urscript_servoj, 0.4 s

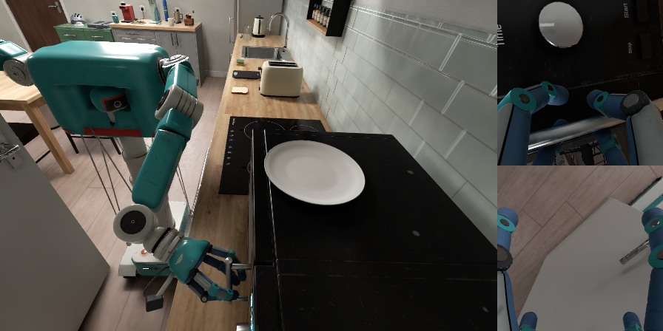R joints 2 127 0 77 -54 99 81, 326 -600 1258, 0 0 -100, 0 100 0, 126, tips 0 -73 123, 72 0 123, 0 72 123, -72 0 123. L joints 91 35 -125 41 -119 71 -25, 690 503 1066, 35 86 -37, 55 -50 -66, 27, tips 0 18 123, 23 0 123, 0 -23 123, -23 0 123. Torso joints 504. Camera 871 514 1510, -77 2 -64, -1 100 4
servoj([0.0270, 2.2192, 0.0081, 1.3523, -0.9378, 1.7236, 1.4088]) # right
rq_move(0) # right
set_thumb([0.000, -0.073, 0.123]) # right
set_index([0.072, 0.000, 0.123]) # right
set_middle([0.000, 0.072, 0.123]) # right
set_ring([-0.072, 0.000, 0.123]) # right
servoj([1.5924, 0.6123, -2.1731, 0.7194, -2.0737, 1.2431, -0.4290]) # left
rq_move(200) # left
set_thumb([0.000, 0.018, 0.123]) # left
set_index([0.023, 0.000, 0.123]) # left
set_middle([0.000, -0.023, 0.123]) # left
set_ring([-0.023, 0.000, 0.123]) # left
set_torso([0.504])

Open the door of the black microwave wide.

servoj([1.5875, 0.6111, -2.1727, 0.7087, -2.0735, 1.2361, -0.4340]) # left
rq_move(233) # left
set_thumb([0.000, 0.008, 0.124]) # left
set_index([0.015, 0.000, 0.123]) # left
set_middle([0.000, -0.015, 0.123]) # left
set_ring([-0.015, 0.000, 0.123]) # left
